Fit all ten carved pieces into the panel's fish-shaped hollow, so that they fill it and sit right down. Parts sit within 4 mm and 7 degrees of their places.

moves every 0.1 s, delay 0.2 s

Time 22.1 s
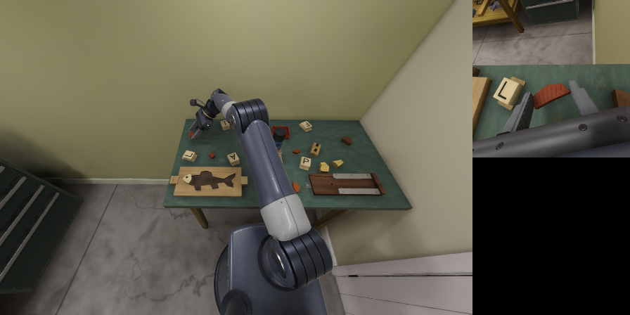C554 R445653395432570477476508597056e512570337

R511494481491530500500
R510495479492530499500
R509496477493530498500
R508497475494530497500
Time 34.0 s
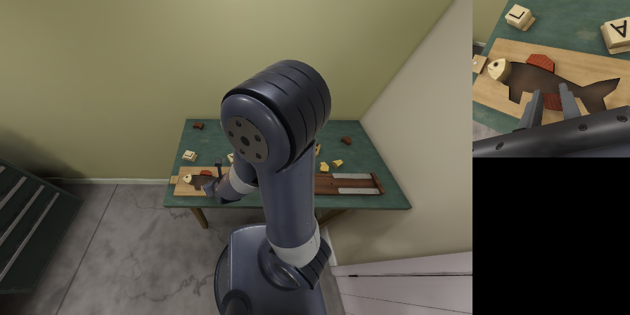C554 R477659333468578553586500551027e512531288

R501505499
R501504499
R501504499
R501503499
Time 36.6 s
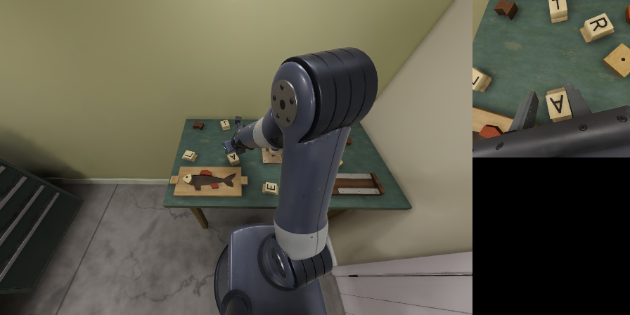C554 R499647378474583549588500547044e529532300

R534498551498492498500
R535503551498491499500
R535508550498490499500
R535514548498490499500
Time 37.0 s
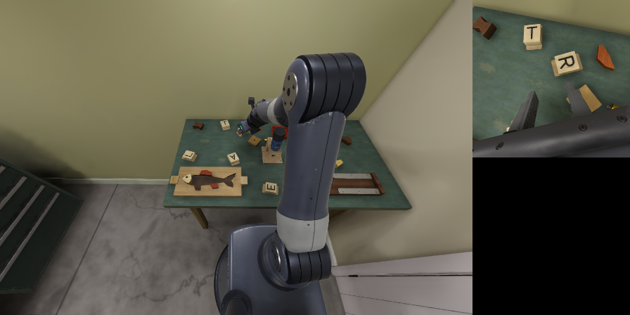C554 R513646401470586542582500557044e536539314

R533518544499491499500
R525517534500495500500
R517514523
R508507511
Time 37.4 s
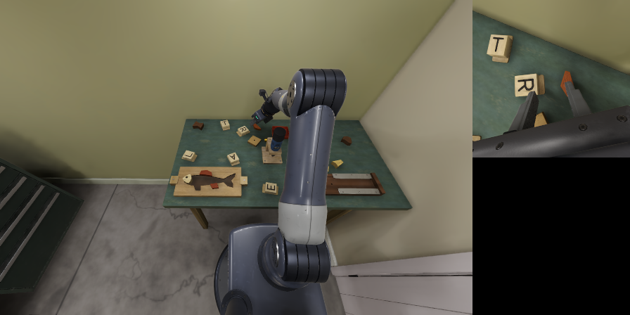C555 R527654420466587536574501567044e543554330

hold
R500498499501500499500
hold
hold
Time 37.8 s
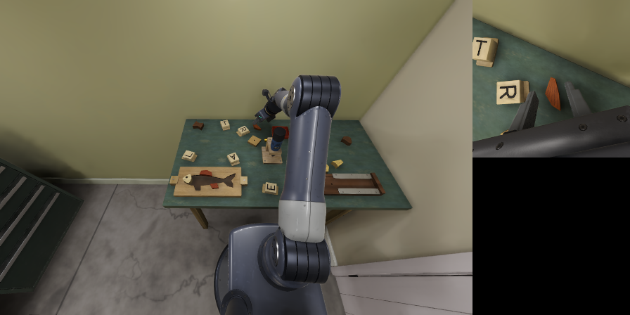C554 R529656424466587536574501567044e544557333

hold
hold
hold
R500499498
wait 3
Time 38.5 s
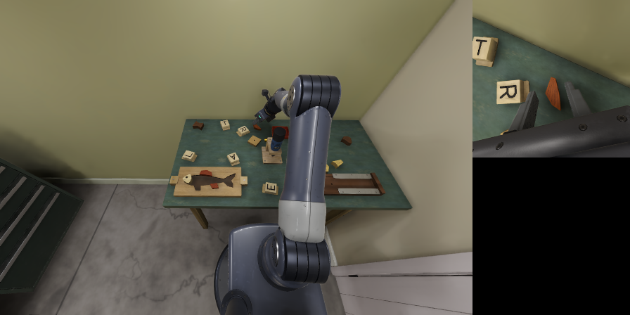C554 R529656423467587536574500567044e544557333

R497504500
R495509502501501501500
R495514502
R497517500
R499514500
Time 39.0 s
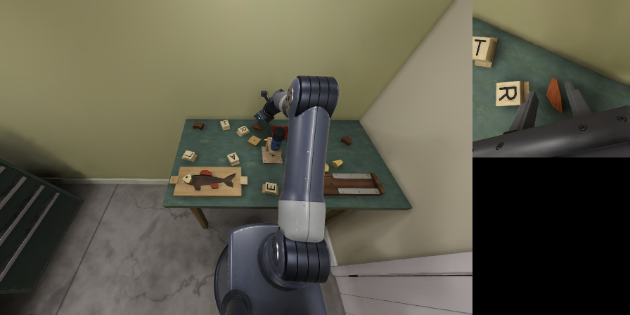C554 R527659424466586537574500567044e544559335

R500508499
R500504499
R500501499
hold
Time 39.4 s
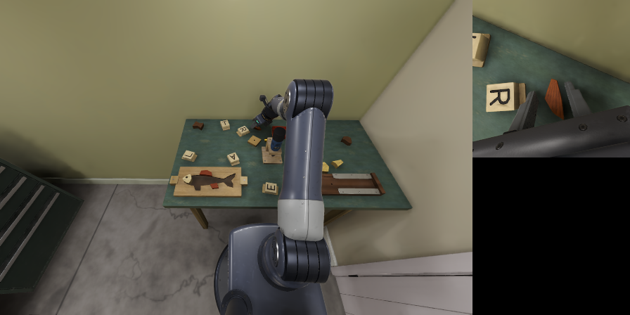C554 R527664424466586537574500567044e544561336

hold
R500499499500500500467
hold
hold
hold
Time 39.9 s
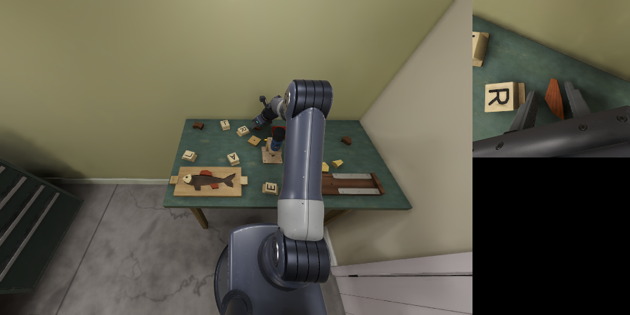C554 R526665424466586537574500567035e543561336

hold
hold
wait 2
R501492499
R500483499
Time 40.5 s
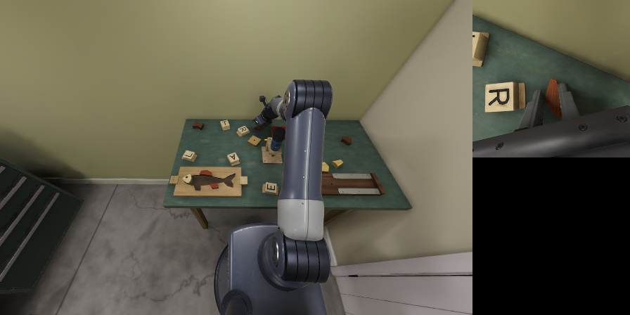C554 R526665424466586537574500567024e543561336

R499471496502498499500
R497464491504495498500
R493468482504491497500
R489478473503487497500
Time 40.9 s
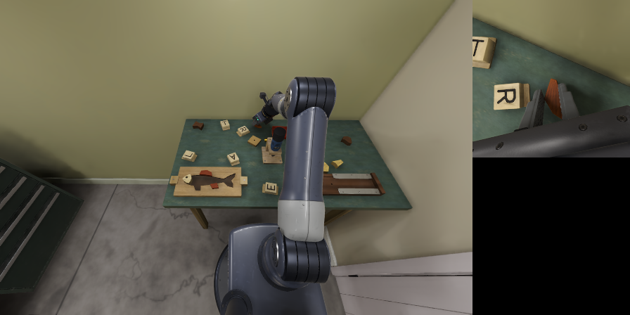C555 R526656423466586539573498568024e543554331

R482487461501480496500
R475493451499475495500
R470495446499472495500
R467494445501470495500
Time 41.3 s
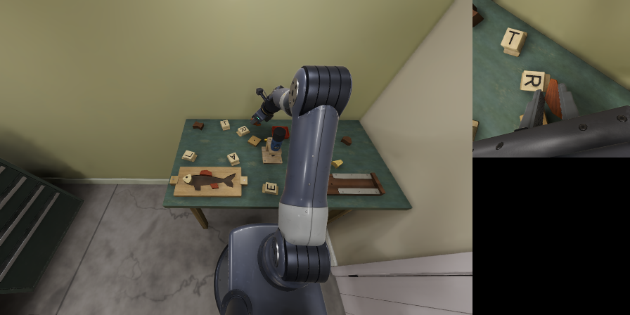C554 R520647410462587533554492584024e540545321

R467494446501470496500
R467495445501470498500
R470498444500470499500
R474502442500470499500
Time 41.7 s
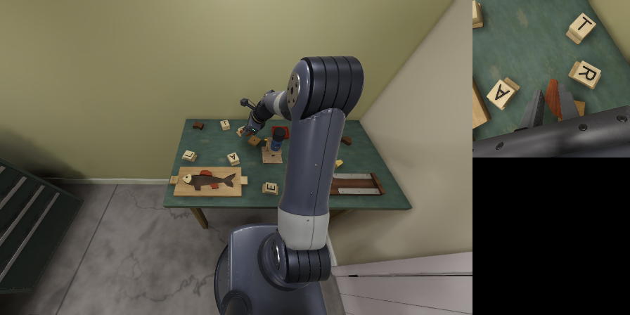C554 R506645386458589516512488599024e536537311

R480509442498471500500
R486516441495473501500
R492522442493475502500
R496525446492479502500
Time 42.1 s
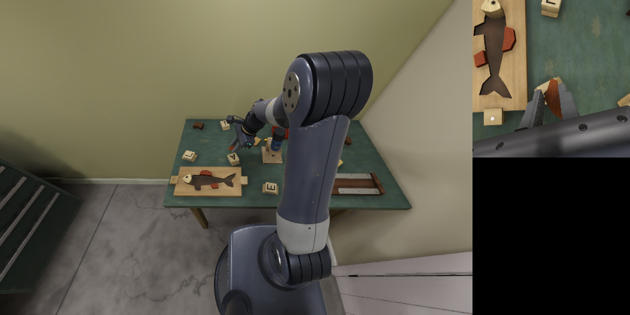C554 R496647361455589495468489594024e532534306

R498521459492487500500
R498516472493493499500
R499508486496497500500
hold
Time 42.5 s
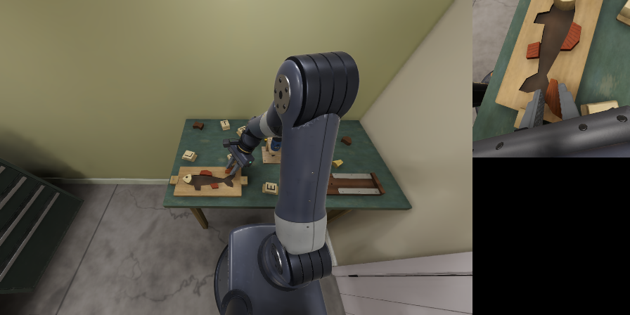C554 R494657340458587474445499584024e529537309

hold
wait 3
R501500500
hold
R501500500
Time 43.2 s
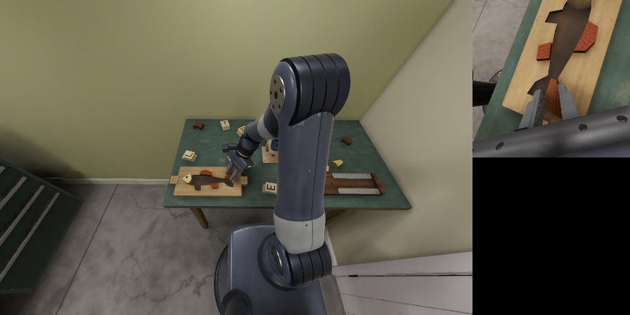C554 R494658338458586471444500583024e529537310

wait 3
R499500498
R498500497500499500500
R497501497
R497501497
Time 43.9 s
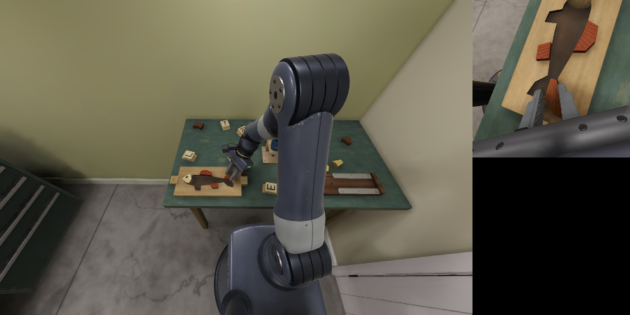C554 R493659338459586471443500582024e528537310

R499502498
R500503499
R501504500
R501504500
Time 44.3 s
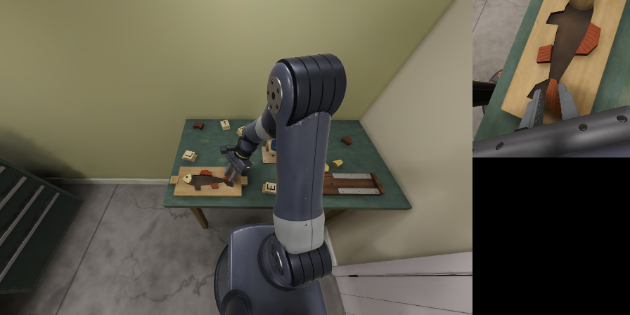C554 R492660337459586471443500582024e528538311

R502504501
R502504501
hold
R501499499
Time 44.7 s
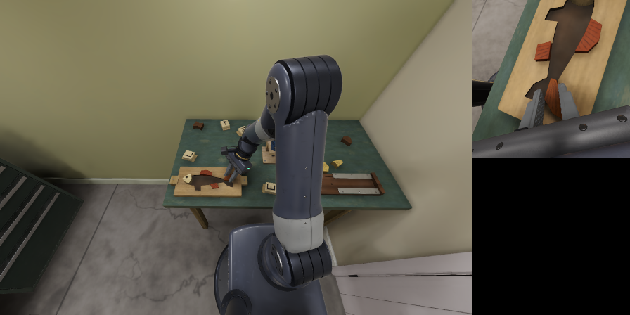C554 R492662338459586471443500582024e528539312

hold
R500500499
hold
hold
hold
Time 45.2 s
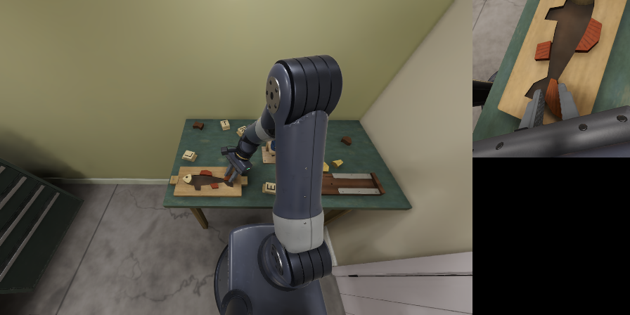C554 R492662338459586471443500582024e528539312

R501500500500500500510
hold
hold
R500499499
hold
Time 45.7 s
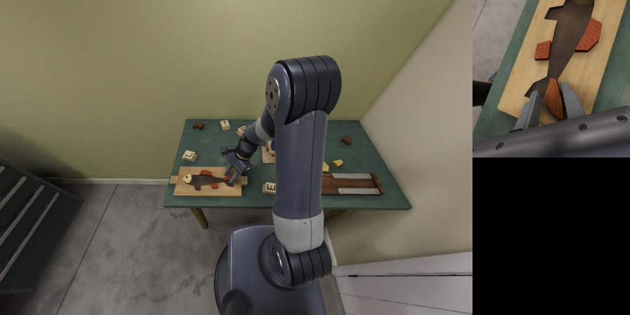C554 R492662338459586471443501582034e528539312

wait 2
R501492499500500500510
R502485499
R511482499501504500500
R522481499502509501500
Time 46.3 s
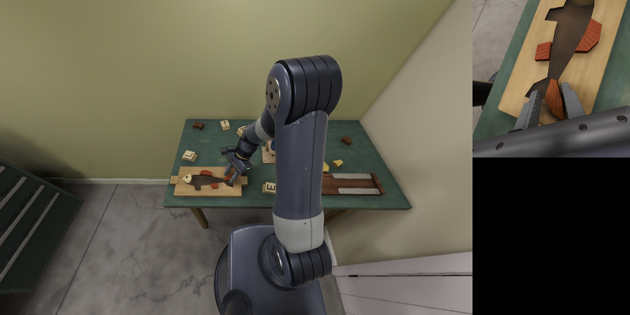C554 R493659338459586471443501582043e528537310

R539482499500516501500
R553484499497523502500
R560486499496528502500
R561489499495530502500
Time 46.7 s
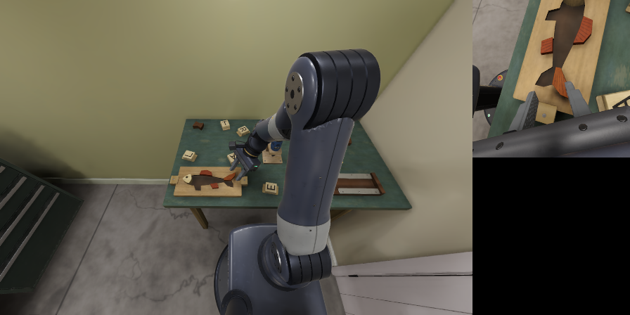C554 R505652338453586479459500591044e539531301

R561492501496530503500
R562494505497530503500
R562496510497527503500
R561498516498525502500
